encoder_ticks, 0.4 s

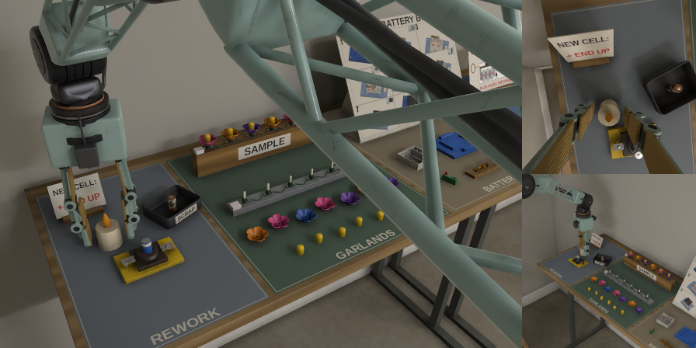R joints -5 68 55 0 57 -159, 1063 91 39, 0 0 -100, -27 -96 0, 64. Torso joints 228. Camera 330 206 613, 71 -44 -55, -52 -85 1
1991,2823,2673,2047,2699,237,64,228

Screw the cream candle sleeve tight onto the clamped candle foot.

1991,2823,2674,2047,2697,237,30,228
